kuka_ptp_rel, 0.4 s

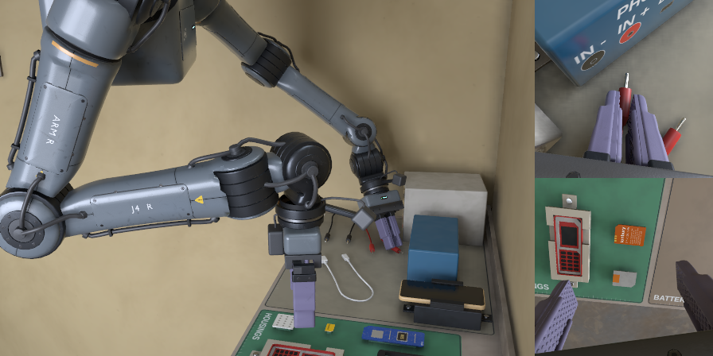R joints -31 -4 -2 135 -18 -104 -162, 247 -204 184, 1 1 -100, -2 -100 -1, 94. L joints 39 42 -71 49 -41 20 -161, 507 333 18, 23 -53 -82, -92 -39 0, 11. Torso joints 598. Base. Camera 188 -970 623, 2 95 -31, 100 -3 -3

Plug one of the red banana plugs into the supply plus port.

R: PTP_REL {A1 -0.14, A2 0.04, A3 -0.09, A4 0.03, A5 -0.03, A6 0.07, A7 0.12}
L: PTP_REL {A1 -6.03, A2 7.84, A3 7.32, A4 13.94, A5 3.18, A6 -7.89, A7 10.70}
L: GRIP(0.0)
